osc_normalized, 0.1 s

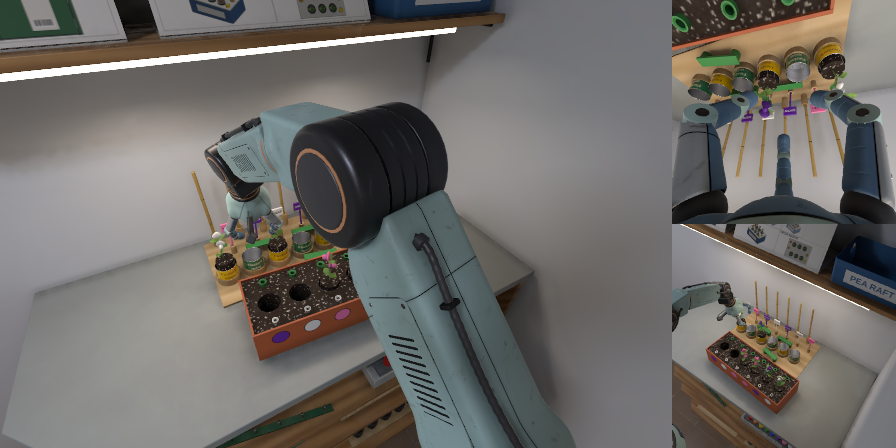R 662 54 1084, 39 -12 -91, 68 71 20, 68, tips 0 -42 147, 36 21 147, -36 20 147. Base. Camera 44 169 1574, 68 -37 -63, -48 -88 0

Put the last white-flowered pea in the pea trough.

[0.104, 0.103, -0.016, 0.003, 0.002, 0.076, 0.05, 0.000, 0.000, 0.000, 0.000, 0.000, 0.000, 0.000, 0.000, 0.000, 0.000, 0.000, 0.000]
